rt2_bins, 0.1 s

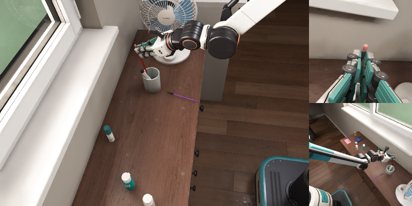R 869 -152 267, 80 -25 -54, -26 -96 7, 7. Camera 608 588 931, 19 -58 -79, -98 -19 -9

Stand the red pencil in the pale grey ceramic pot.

0 127 128 119 128 128 128 255
